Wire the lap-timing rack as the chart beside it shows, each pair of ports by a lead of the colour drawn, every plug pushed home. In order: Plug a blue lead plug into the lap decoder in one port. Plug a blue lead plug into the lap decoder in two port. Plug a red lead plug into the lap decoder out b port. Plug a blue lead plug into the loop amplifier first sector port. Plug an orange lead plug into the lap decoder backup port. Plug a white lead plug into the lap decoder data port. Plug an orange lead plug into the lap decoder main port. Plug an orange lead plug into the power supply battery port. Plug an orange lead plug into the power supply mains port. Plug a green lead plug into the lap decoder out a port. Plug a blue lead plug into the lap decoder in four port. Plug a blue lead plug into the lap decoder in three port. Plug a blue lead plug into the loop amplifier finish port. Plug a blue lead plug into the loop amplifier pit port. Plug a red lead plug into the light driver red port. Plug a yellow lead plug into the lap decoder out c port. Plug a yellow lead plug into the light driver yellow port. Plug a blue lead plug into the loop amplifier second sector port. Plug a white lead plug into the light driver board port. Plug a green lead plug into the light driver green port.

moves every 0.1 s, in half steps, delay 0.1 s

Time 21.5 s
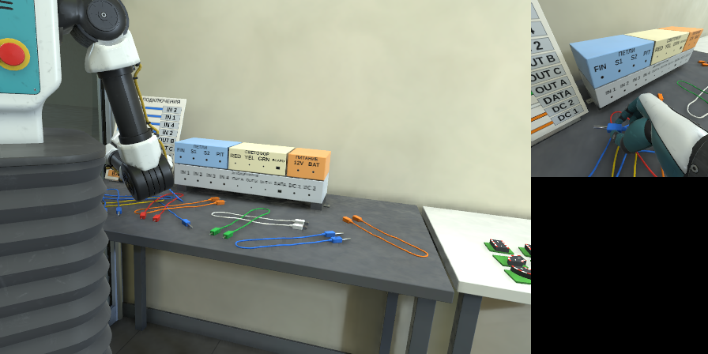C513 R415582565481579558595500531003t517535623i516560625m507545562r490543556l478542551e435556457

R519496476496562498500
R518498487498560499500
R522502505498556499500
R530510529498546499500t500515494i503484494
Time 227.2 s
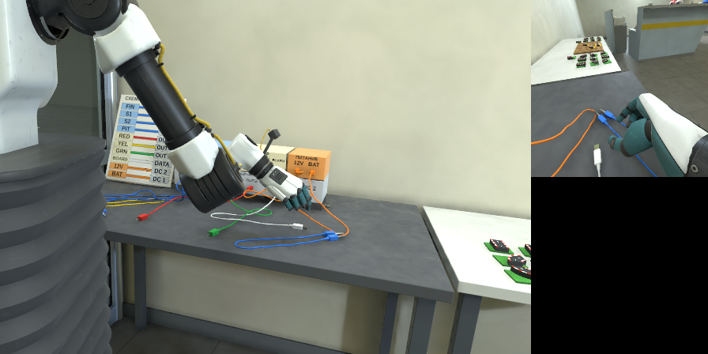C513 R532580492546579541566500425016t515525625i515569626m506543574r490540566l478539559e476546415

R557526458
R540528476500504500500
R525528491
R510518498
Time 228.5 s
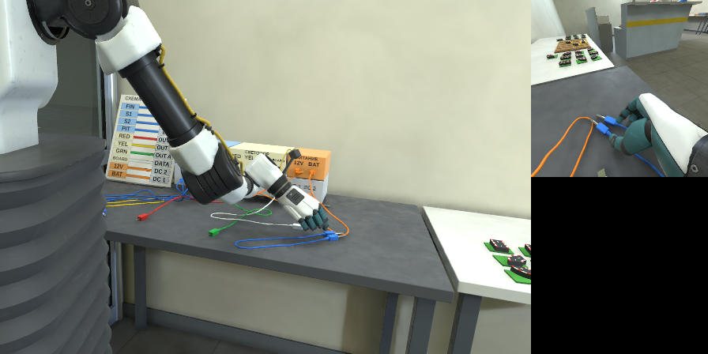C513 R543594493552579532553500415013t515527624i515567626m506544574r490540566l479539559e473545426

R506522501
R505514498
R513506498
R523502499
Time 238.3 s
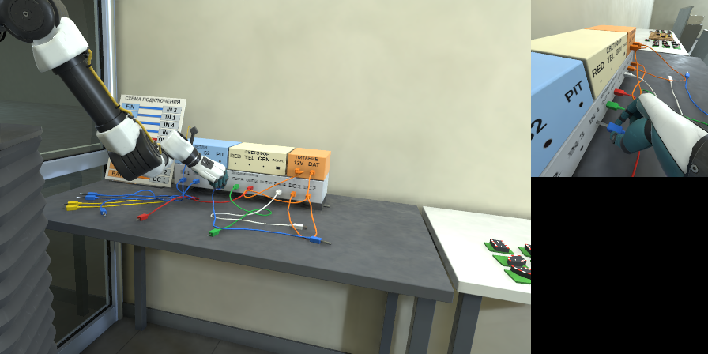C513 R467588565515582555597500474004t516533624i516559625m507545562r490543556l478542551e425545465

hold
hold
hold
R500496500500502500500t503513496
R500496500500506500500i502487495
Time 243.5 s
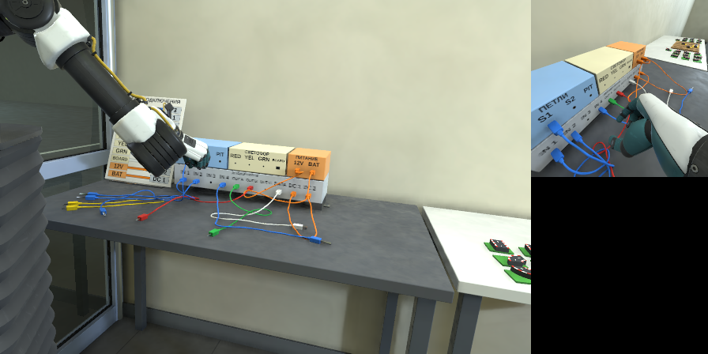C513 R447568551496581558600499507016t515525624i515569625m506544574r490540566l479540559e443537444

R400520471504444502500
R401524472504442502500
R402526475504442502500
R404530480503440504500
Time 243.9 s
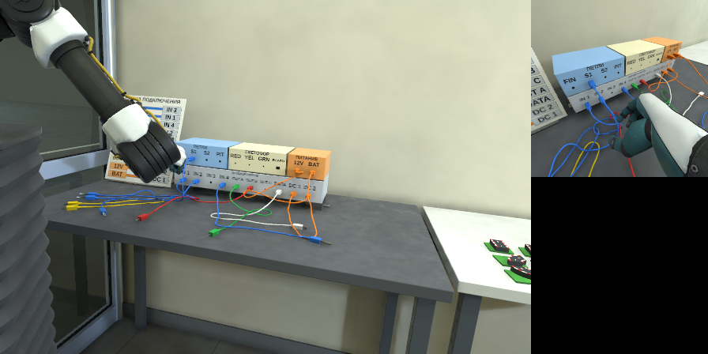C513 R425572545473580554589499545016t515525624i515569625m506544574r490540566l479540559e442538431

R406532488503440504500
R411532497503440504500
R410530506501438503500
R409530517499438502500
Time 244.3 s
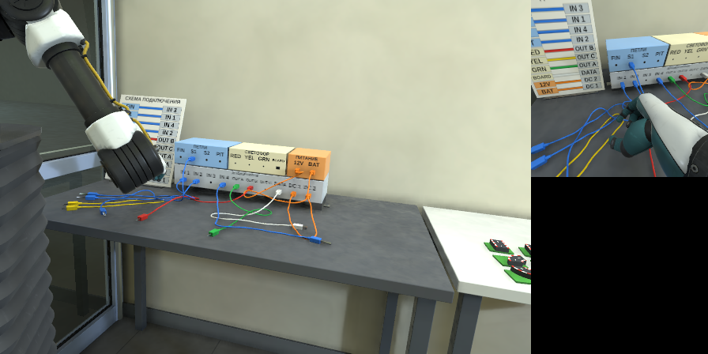C513 R406579541452578539563500578016t515525624i515569625m506544574r490540566l479540559e435542425

R406526527500440500500
R404524535500440500500
R402522543500440500500
R399520548501440498500
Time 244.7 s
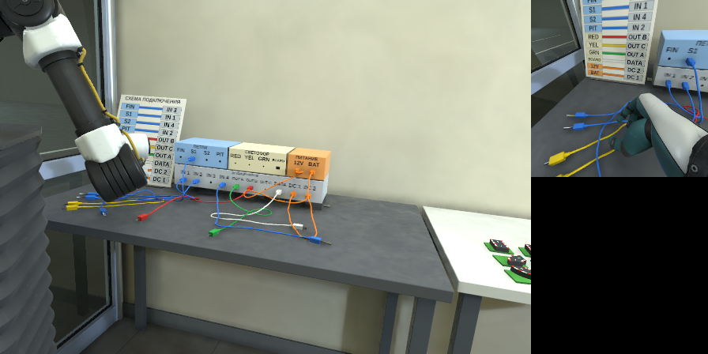C513 R386585545440578515525500597016t515525624i515569625m506544574r490540566l479540559e425550434

R417512541501450498500
R454504523501472498500
hold
hold
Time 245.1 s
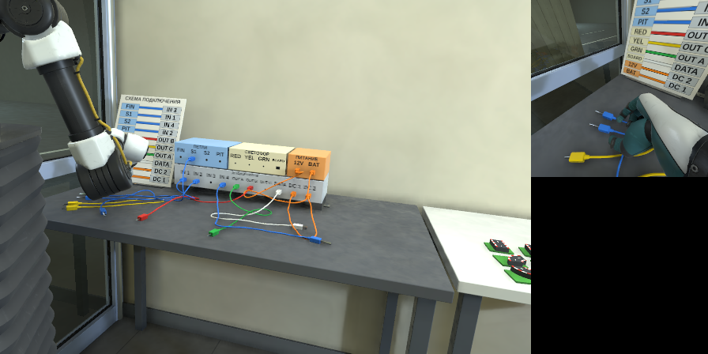C513 R370588552439579495491500600016t515525624i515569625m506544574r490540566l479540559e413554450

hold
R484508505499500502500
R468518510
R460524511500498500500
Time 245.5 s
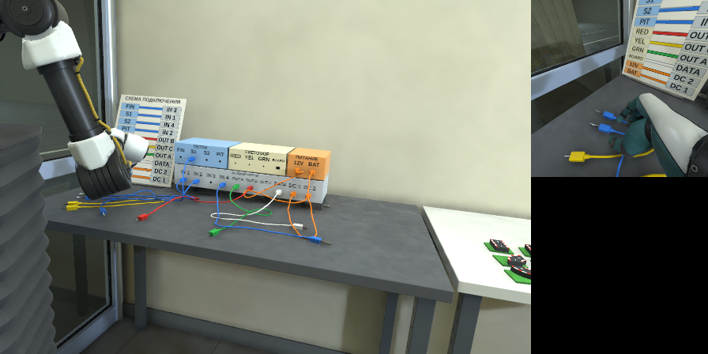C513 R370589552439579495491500600016t515525624i515569625m506544574r490540566l479540559e412555451

R462524507500498500500
R472526505
R481528501
R489526499
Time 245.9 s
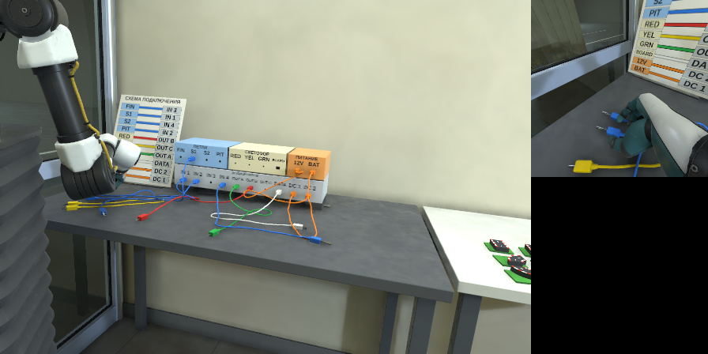C513 R362595554438578494490500599016t515525624i515569625m506544574r490540566l479540559e403557453

R494520499
hold
R498502499
hold
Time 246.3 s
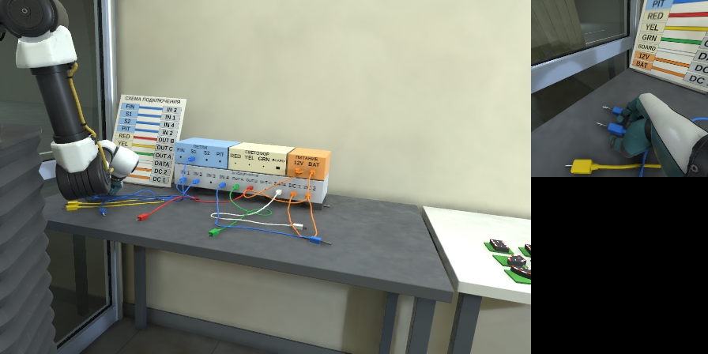C513 R361600554438578494490500599016t515525624i515569625m506544574r490540566l479540559e401557453

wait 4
R497498501
Rt499499500
hold
hold
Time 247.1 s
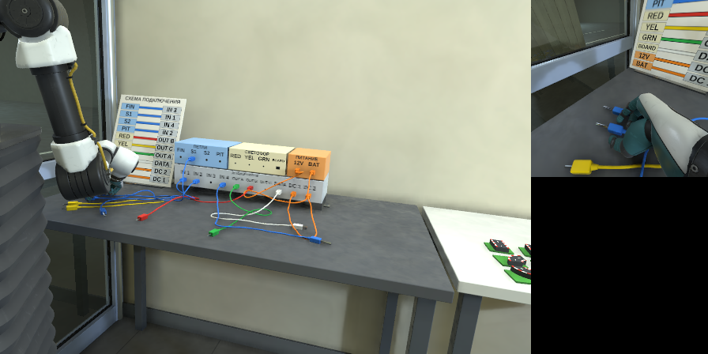C513 R361600554438578494490500599016t515525624i515569625m506544574r490540566l479540559e400557453

Rt500504500i500495500
hold
Rt500505500i500495500
Rt499504500i500495500
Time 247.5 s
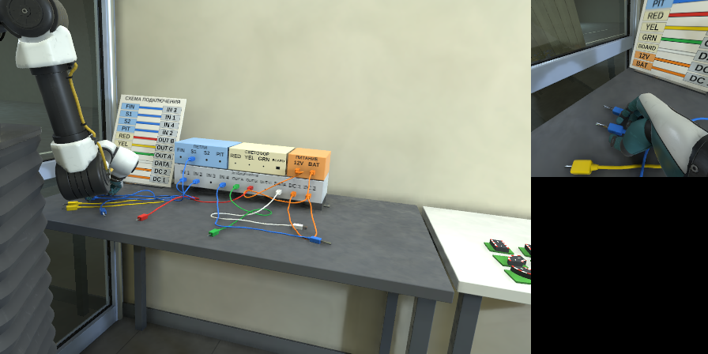C513 R361600554438578494490500599012t516528624i515565625m506544574r490540566l479540559e400557453

Rt499504500i500495500
Rt499504500i500495500
Rt499505500i500494500
Rt500503499i501496499
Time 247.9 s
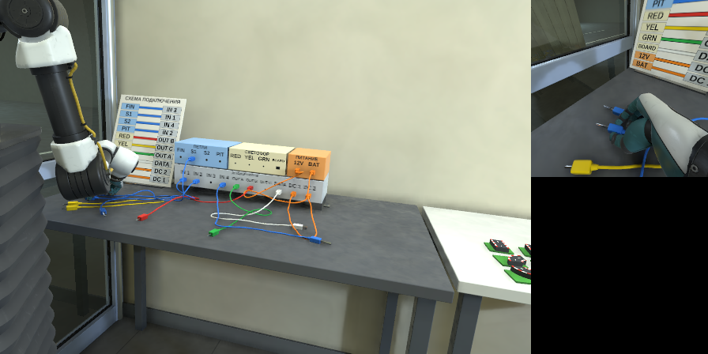C513 R361600554438578494490500599006t516531625i515560626m506544574r490540566l479540559e400557453

Rt500509497i501491496m500500498r500500498l500500499
Rt501514495i503487494m500500497r500500497l500500497
Rt500509497i501493497m500500497l501500497
Rt500506498i501495498m500500497r500500497
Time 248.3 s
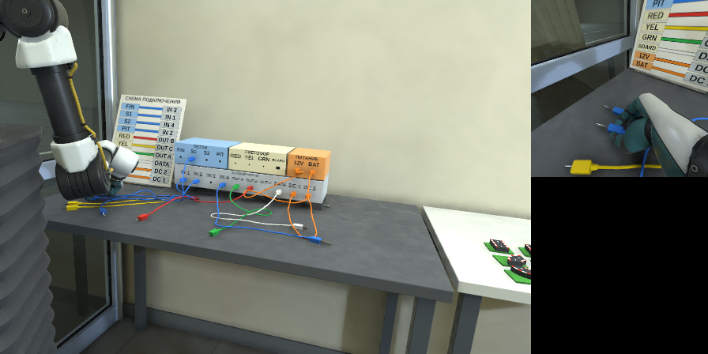C513 R361600554438579494490500599004t516533624i516558625m506544572r490540563l478540557e400557453

Rm500500497r500500497l501501498
Ri501494498m500500497l500500498
Rm500500497r500500497l500500498
R500490500t500508498i501492498m500500497r499501498l500500498
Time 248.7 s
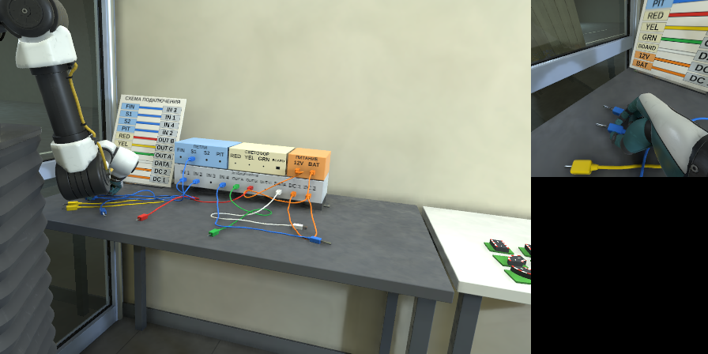C513 R361600554438578494490500599004t516532624i516559625m506544568r491540560l479540555e400557453

R504452500t501511497i502489497m500500497r499501498
R513408500500502500500t501512496i502488496m500500497r500501498l500501498
R522386501500508500500t501513496i502487495r500501498
R531386501500516500500t502516495i502484494m500501498
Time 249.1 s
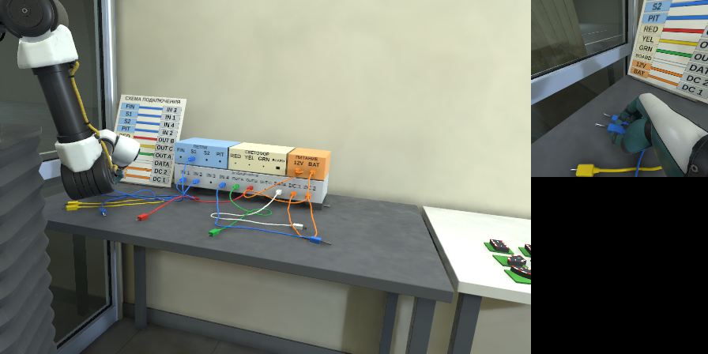C513 R363588555438579495491500600004t516533624i516559625m507544564r490541558l479541552e403556453

R539390498500532500500t502519494i503482493r500501499l500501499
R546396495499546502500t502522492i503479491r500501499
R553406494501552512500t503524491i504477490r500501499
R561420492506554523500t503526489i504474488r499501499
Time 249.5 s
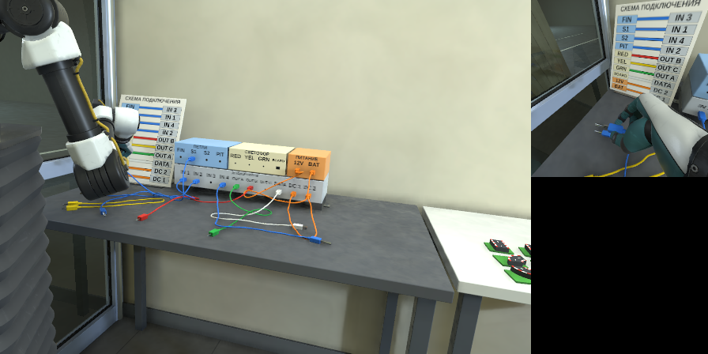C513 R372565555438578511517500598003t515533624i516558625m507545563r490542556l478542551e412555450

R575438488507556524500i505474488
R588454484508560518500
R595470483506562510500
R597482484504564505500
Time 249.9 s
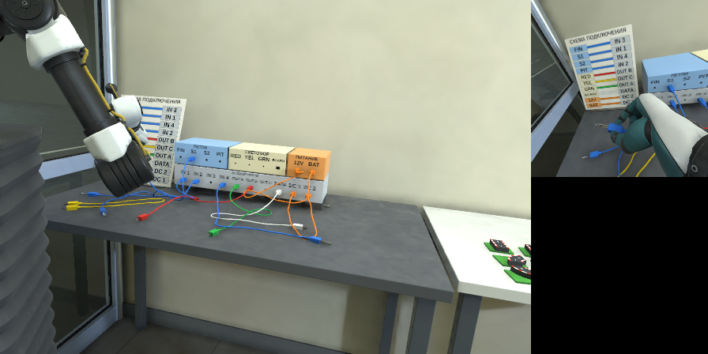C513 R387554553437568537551500586003t515534624i516559625m507545563r490543556l478542551e428548441

R601490486502564501500
R600496488500564500500
R601500489498566499500
R603502489496566498500
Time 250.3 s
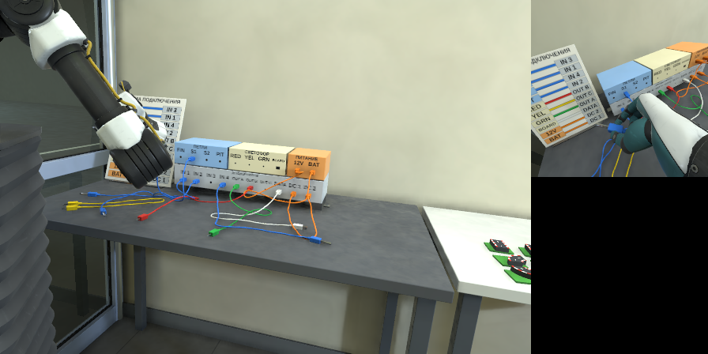C513 R411551550462566565586501550003t515534624i516559625m507545563r490543556l478542551e438541435

R602504491495566497500
R600508495495564497500
R592520502490564497500
R582532512483562498500t504525490
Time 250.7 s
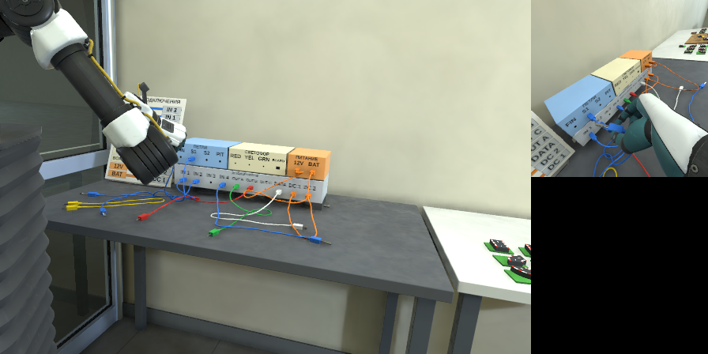C513 R434552549494568573600501507003t515534624i516559625m507545563r490543556l478542551e440540439

R565556526472552501500
R552576539468540505500
R536594547478524504500
R524600549490510502500
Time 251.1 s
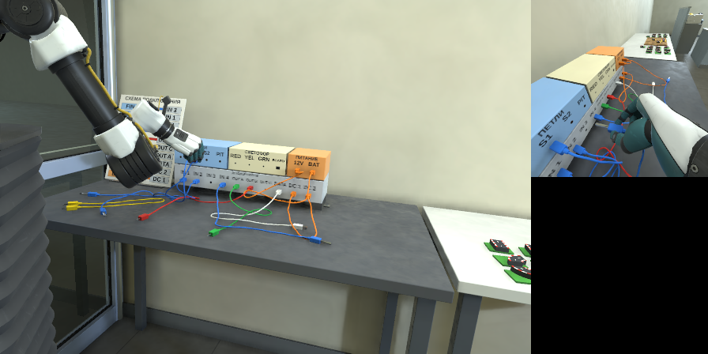C513 R449565554515579559596501473003t516534624i516559625m507545563r490543556l478542551e428547454

R516604550
R513596548
R505560530
R499524511
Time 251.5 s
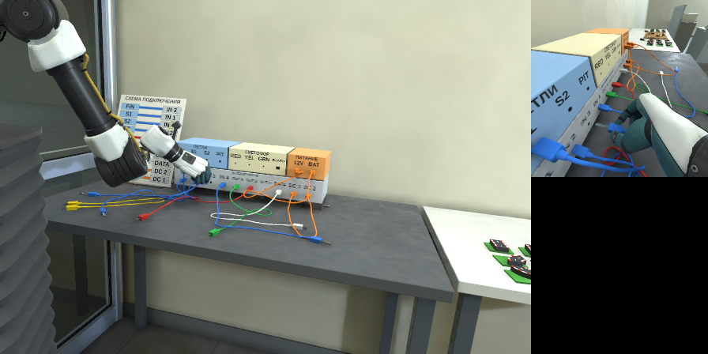C513 R453585564517581556596501471003t516534624i516559625m507545563r490543556l478542551e418550463

hold
Rt503518493i503481492m500500499
Rt502510497i501488496
hold
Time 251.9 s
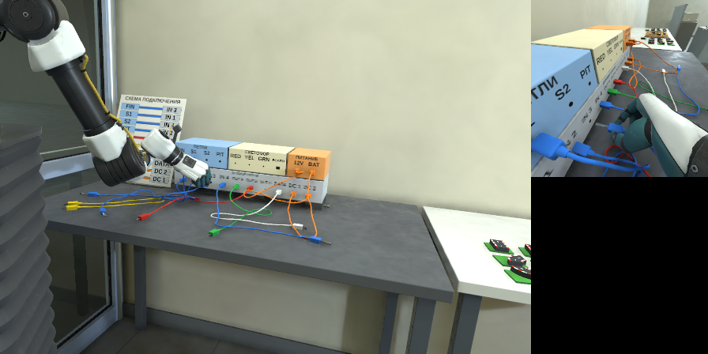C513 R453587565517581557596501471003t517534624i516559625m507545562r490543556l478542551e416550465

hold
Ri502488496
hold
hold
R502500508505502498500
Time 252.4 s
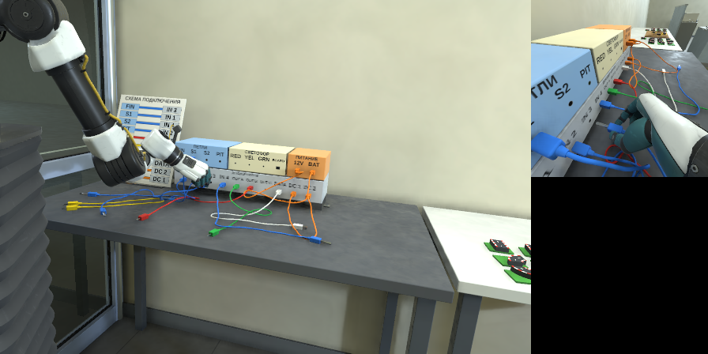C513 R453587565516581556596501471004t517533624i516559625m507545562r490543556l478542551e416550465

R505502516508504498500
R502500517506504497500
R501496512
R500498509
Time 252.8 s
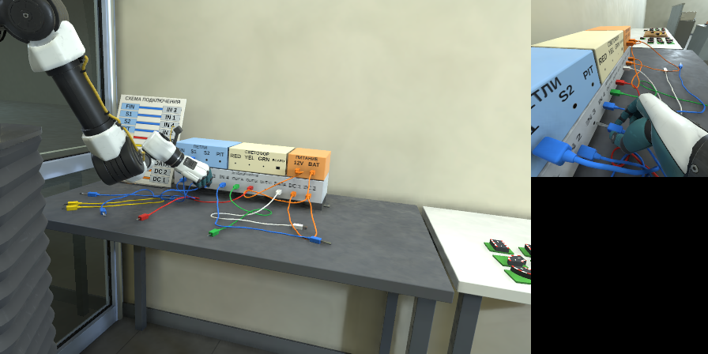C513 R454588568519578559595500469004t517533624i516559625m507545562r490543556l478542551e415550467

R502496508
R503496506
R504496505
hold
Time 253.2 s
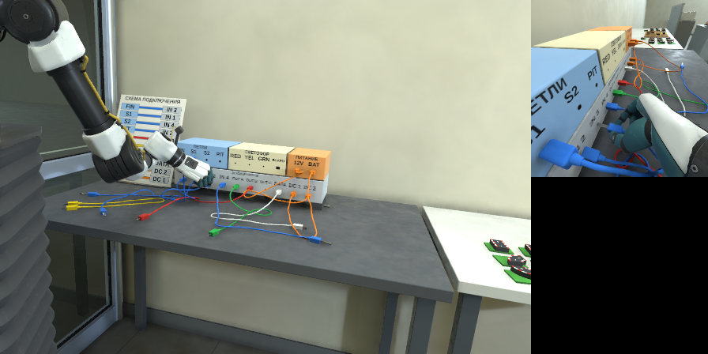C513 R455588569519578559595500469004t517533624i516559625m507545562r490543556l478542551e414549469

hold
R498496499
hold
Rt500512497
hold
R498496499500502500500t500513496i502487495
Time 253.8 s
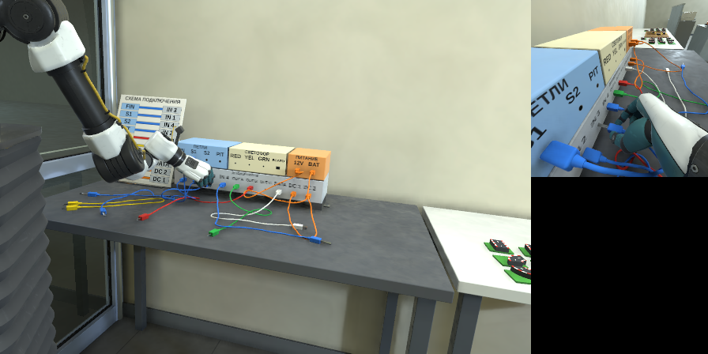C513 R455588570519578559595500469004t517533624i516559625m507545562r490543556l478542551e414549469

R498496499500506500500
R499498502500508500500t501514496i502486495
R499498506500508500500
R499496511500508500500
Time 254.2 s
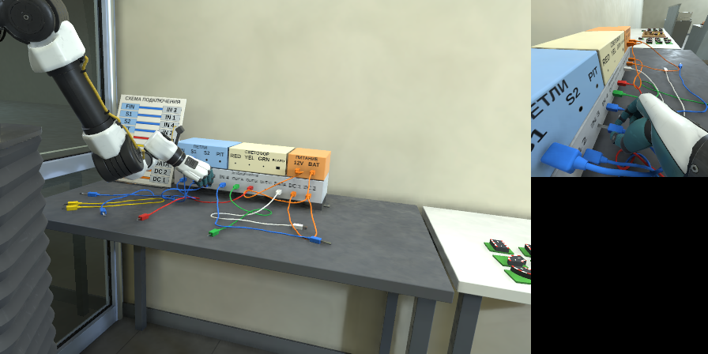C513 R455588570521578558594500466004t515533624i516558625m507545562r490543556l478542551e413549471

R501496512500510500500
R501496514500510500500t503515495i503485494
R500496516500508500500t504518494i503482493m500500501
R501496519501508498500t506521492i504479491
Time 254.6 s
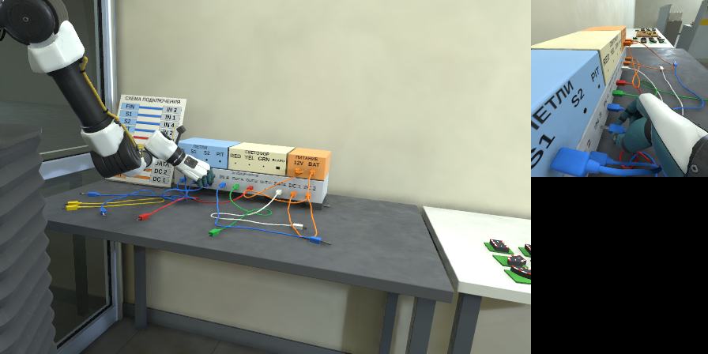C513 R455588572525579557591500460004t513533624i516559625m507545562r490543556l478542551e410548476

R500498516501508498500t506524490i505476489
R500496516502508501500t507527489i505473487
R502496522502508501500t508529487i506470485
R503496524502506501500i506470485
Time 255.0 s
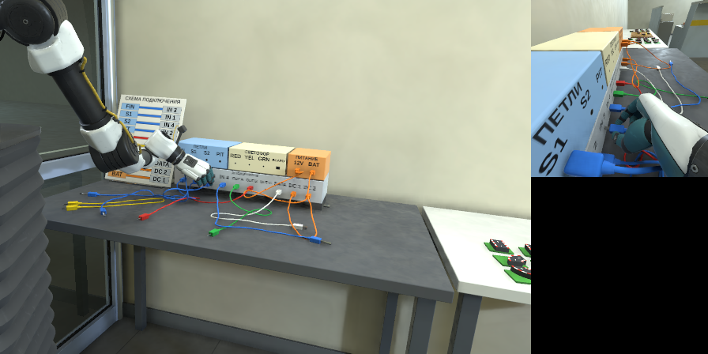C513 R456588574528579555589500454003t512534623i516559625m507545563r490543556l478542551e408546480

R504498527
R505498525501504498500t507528488
R501498519501506498500
R500498513500506500500
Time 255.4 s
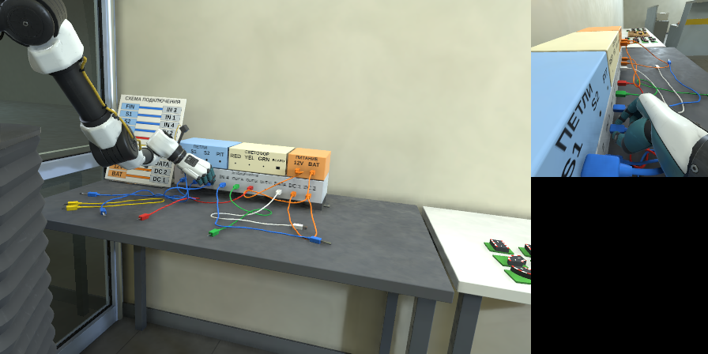C513 R456588577530579554587500451002t511535623i516559625m507545563r490543556l478542551e406543485

hold
hold
R500498504503498499500t506521492i504476490
R499498497t502507498i501492497
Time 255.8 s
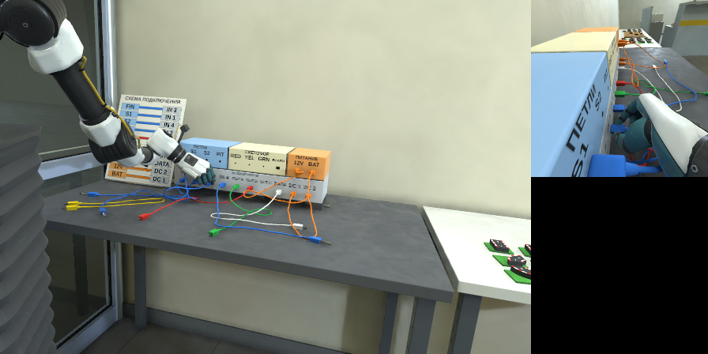C513 R456588577532579552585500448002t510535623i516559625m507545563r490543556l478542551e405542487

Rt500499500i499501500
R500498500t499497500i498503500
R498498499t499495500i499504500
Rt502491500i499508499m500498503r500499504l501498502
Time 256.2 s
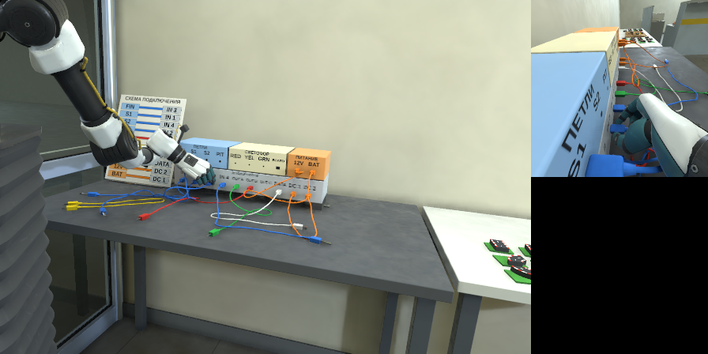C513 R456588577532578553586500448005t510533623i516561626m507545563r490543556l478542551e406543486

Rt504493501m500499504r500499503l500499503
Rt504496501i500504500m500499507r500498506l501498506
Rm500500504r500499504l500500504
Rl500500502
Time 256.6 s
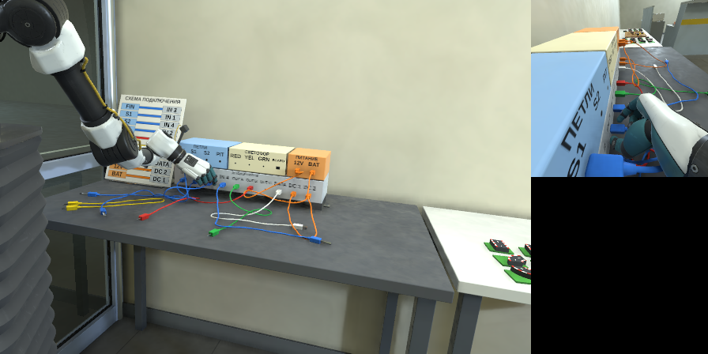C513 R456588577532578553586500449016t514525624i515569625m507544568r490541560l478540554e406543485

R499496497t501500500m500500502r500500502l500500502
R499494497r500500502
Rm500500502r500500502
Rm499500502r500500502l501500501
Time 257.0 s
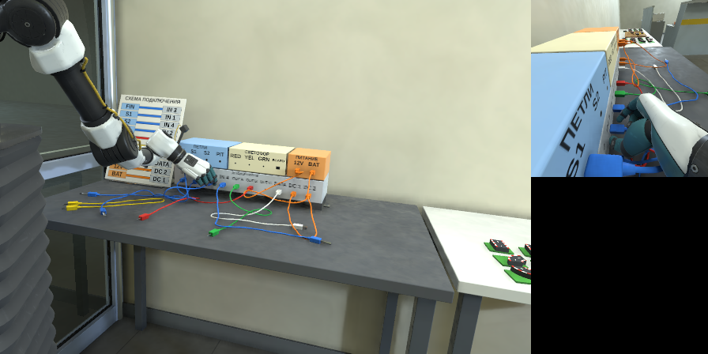C513 R456588576532578553586500449016t514525624i515569625m507543571r490541564l478540558e406543485

R499496497m499500502
Rm500500502
R498484487500496500500m500500502r500500501l500499501
R494460469500488500500
R488442455500484500500
